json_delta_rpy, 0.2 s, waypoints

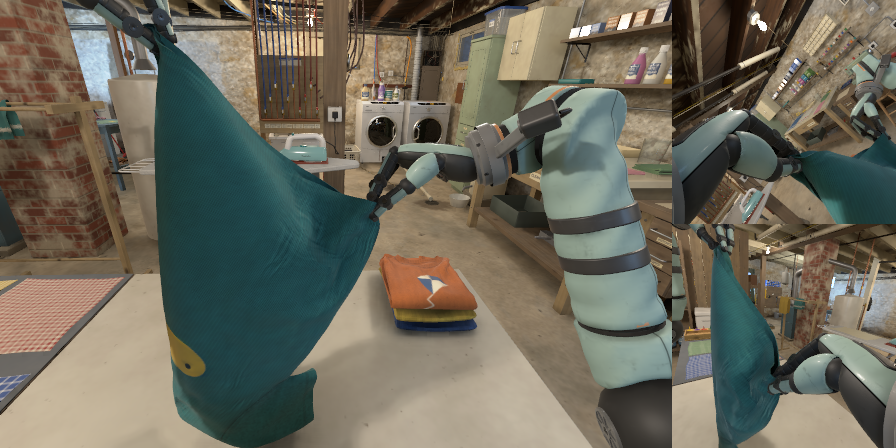R 558 -66 353, -28 66 -69, 77 59 25, 0, tips 13 36 106, 18 42 106, 4 41 107. L 543 128 516, 37 -42 -83, -55 62 -56, 0, tips 14 -32 105, 19 -43 106, 5 -40 105. Base. Head -3 9. Camera 237 -5 480, 91 -5 -41, -5 -100 1

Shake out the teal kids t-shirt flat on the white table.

{"right": {"position": {"x": 3.1, "y": -18.4, "z": 17.7}, "rotation": {"roll": -2.6, "pitch": -5.9, "yaw": -3.9}, "thumb": {"thumb_x": 1.6, "thumb_y": 24.5, "thumb_z": -10.5}, "index": {"index_x": -1.9, "index_y": -14.5, "index_z": -6.8}, "middle": {"middle_x": 0.6, "middle_y": -10.0, "middle_z": -5.0}}, "left": {"position": {"x": 5.4, "y": 2.2, "z": -3.4}, "rotation": {"roll": 0.0, "pitch": -0.4, "yaw": 6.0}, "thumb": {"thumb_x": 0.8, "thumb_y": -22.2, "thumb_z": -9.7}, "index": {"index_x": -3.2, "index_y": 15.0, "index_z": -7.0}, "middle": {"middle_x": -0.9, "middle_y": 6.8, "middle_z": -3.8}}, "base": {"forward": -0.3, "left": 0.6, "turn_left": 0.0}, "head": {"pan": 0.0, "tilt": 0.1}}
